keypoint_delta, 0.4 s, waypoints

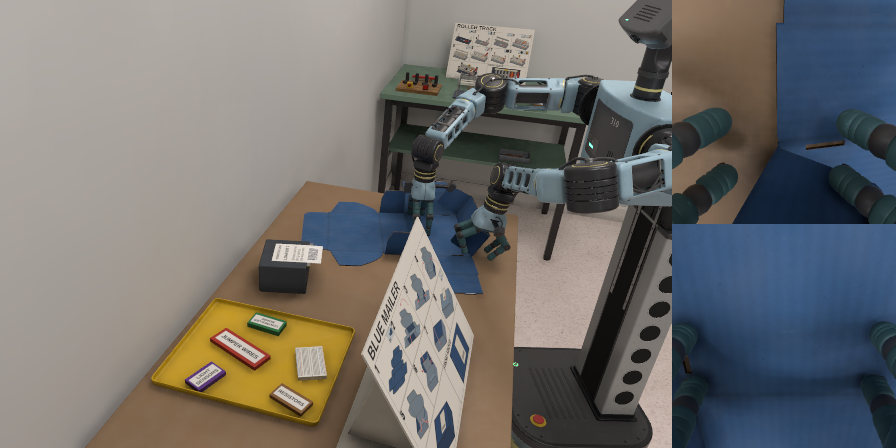R 269 779 1422, 0 100 0, 0 0 -100, 100, tips 19 -58 131, 19 58 131, -19 58 131, -19 -59 131. L 391 770 1241, -21 98 0, -98 -21 0, 54, tips 18 35 118, 19 -35 118, -19 -35 118, -19 35 118. Base. Camera 795, 2 49 87, 100 -4 0

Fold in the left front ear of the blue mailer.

R501514501499499504500499495t501501501i500502500m500499500r500502500 L522509543505501501496499501t500500500i500500500m500500500r500500500
